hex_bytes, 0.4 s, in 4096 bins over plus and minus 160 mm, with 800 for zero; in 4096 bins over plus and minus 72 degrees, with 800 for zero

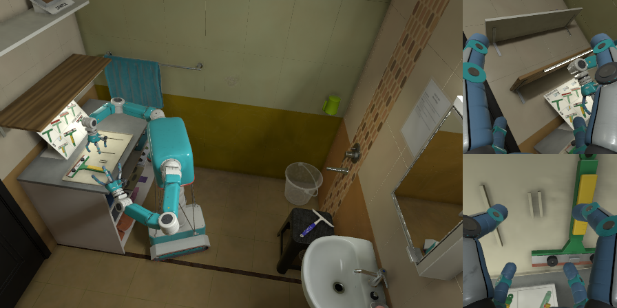R -821 1409 1503, 3 100 -6, -84 -1 -54, 91, tips 0 -52 123, 52 0 123, 0 52 123, -52 0 123. L -599 1209 1115, -53 -52 67, 84 -18 52, 126, tips 0 73 123, 73 0 123, 0 -73 123, -73 0 123. Base. Camera 1541, 5 68 73, 100 -7 0

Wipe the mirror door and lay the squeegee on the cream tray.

78868B76E80080080046F800800800800800800800800800800800800800800800800800800000800800800800800800800800800800800800800800800
